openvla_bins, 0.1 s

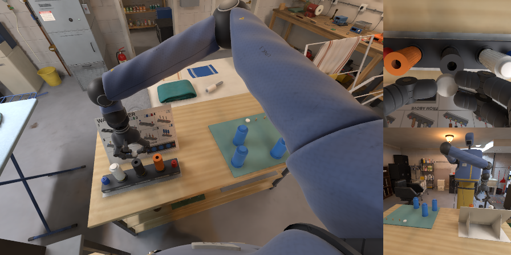R -272 126 770, 0 66 75, -97 18 -16, 20, tips 0 -24 158, 15 18 160, -15 20 160. Head -9 48. Camera 879, 0 -67 -74

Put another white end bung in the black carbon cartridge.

127 131 130 128 128 128 9 128 128 128 128 128 128 128 128 128 128 128
